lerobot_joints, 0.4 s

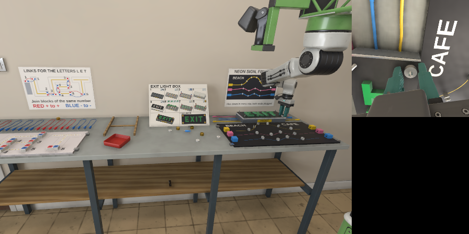R joints 0 69 87 51 -71 -79 22, 854 -306 63, 0 0 -100, -96 -27 0, 28. Torso joints 549. Base. Camera -379 644 537, 93 -11 -36, -11 -99 2
{"j1.pos": -0.4, "j2.pos": 69.2, "j3.pos": 86.9, "j4.pos": 51.3, "j5.pos": -71.4, "j6.pos": -79.4, "j7.pos": 22.1, "grip.pos": 30, "t1.pos": 548.8, "forward.pos": 0.0, "left.pos": 0.0, "turn_left.pos": 0.0}

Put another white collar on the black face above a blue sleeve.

{"j1.pos": -2.1, "j2.pos": 70.6, "j3.pos": 86.3, "j4.pos": 54.9, "j5.pos": -71.6, "j6.pos": -81.8, "j7.pos": 20.7, "grip.pos": 30, "t1.pos": 548.9, "forward.pos": 0.1, "left.pos": -0.2, "turn_left.pos": 0.0}
